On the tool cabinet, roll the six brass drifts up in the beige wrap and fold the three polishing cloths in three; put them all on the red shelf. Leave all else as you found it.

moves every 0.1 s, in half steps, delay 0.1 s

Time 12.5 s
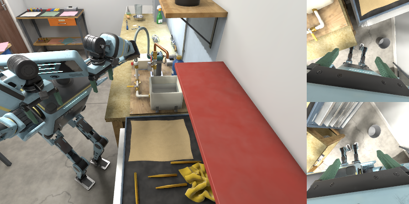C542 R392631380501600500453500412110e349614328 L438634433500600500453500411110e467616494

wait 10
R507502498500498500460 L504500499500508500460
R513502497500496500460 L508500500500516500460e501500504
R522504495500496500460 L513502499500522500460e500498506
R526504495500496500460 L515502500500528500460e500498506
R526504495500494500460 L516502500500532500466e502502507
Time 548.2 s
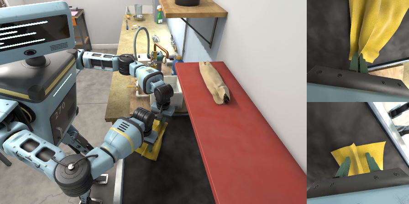C542 R492683372502600499410502544046e443627311 L513682410500600500409500542003e464625469

hold
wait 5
R500502500
R500504500
R500506500
R500506500
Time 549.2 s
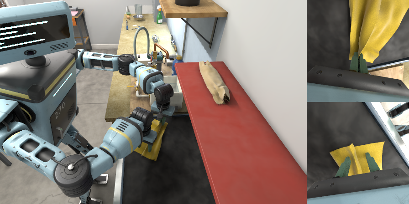C542 R491684373503600499410503544046e443628311 L513682410500600500409500542003e464625469

hold
R500504500
R500506500
R500500500
hold
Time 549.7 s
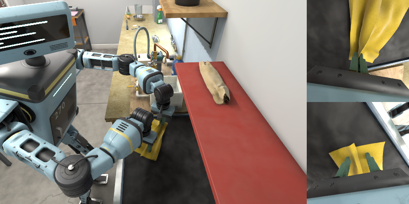C542 R491684373502600499410503544046e443628311 L513682410500600500409500542003e464625469

hold
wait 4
R500500500500500500494
R501502498
R503506497
R505508497
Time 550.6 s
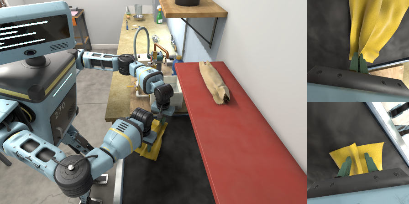C542 R491684373503600499410503544040e443628311 L513682410500600500409500542003e464625469

R502510499
hold
hold
hold
R501510498498500499494
R502508499
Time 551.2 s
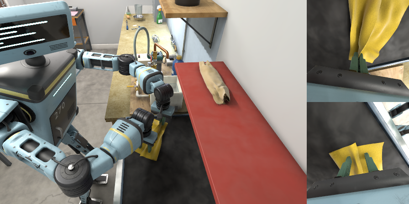C542 R492684372502600499410502544035e443628311 L513682410500600500409500542003e464625469

R505508497
R505508497
hold
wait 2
R502508499500500500494
R505508497
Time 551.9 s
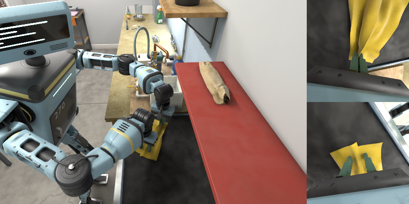C542 R492684372502600499410502544034e443628312 L513682410500600500409501542003e464625469

R505508495
hold
hold
R502506499
hold
hold
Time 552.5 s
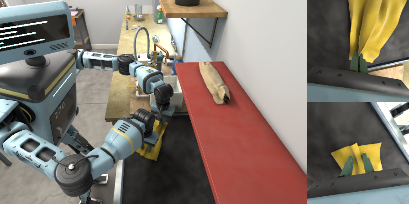C542 R493684372502600499410502544029e443628312 L513682410500600500409501542003e464625469

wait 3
R502508499500500500490
R505508497500500500490
R505508497498500499495
hold
hold
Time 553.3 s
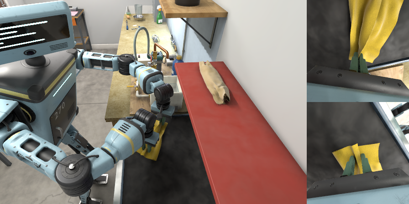C542 R494684371502600499410502544020e443628312 L513682410500600500409501542003e464625469

hold
R502506499500500500490
R505506497500500500490
R505508495
hold
hold
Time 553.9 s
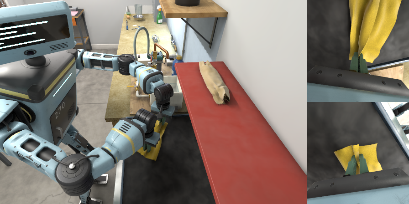C542 R494684371502600499410502544011e443628312 L513682410500600500409501542003e464625469

hold
hold
R501508498500500500504
hold
R500508500500500500497
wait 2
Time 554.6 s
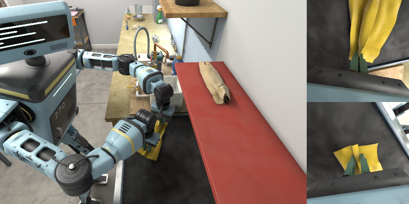C542 R495684371503600499410503544012e443628312 L513682410500600500409501542003e464625469

hold
R500508500500500500494
R502506499500500500494
R505508497
R505508497
